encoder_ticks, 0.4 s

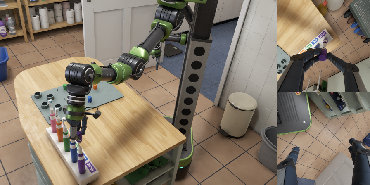R joints 0 -48 138 0 -109 0, 184 -219 760, 37 0 -93, 93 0 37, 126, tips 0 -75 146, 12 74 147, -12 74 147. L joints 66 65 52 -12 -84 -160, 363 892 1079, 1 -8 -100, 4 100 -8, 13, tips 0 15 145, 12 -14 146, -12 -16 147. Torso joints 566. Base. Camera 103 1579 1806, 6 -80 -59, -99 -12 6
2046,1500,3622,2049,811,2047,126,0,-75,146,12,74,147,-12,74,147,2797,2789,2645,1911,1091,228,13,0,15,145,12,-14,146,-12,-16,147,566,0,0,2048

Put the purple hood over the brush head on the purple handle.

2044,1500,3623,2050,811,2050,126,0,-75,146,12,74,147,-12,74,147,2797,2778,2641,1910,1104,231,1,0,-1,138,12,-2,141,-12,0,141,566,0,0,2048
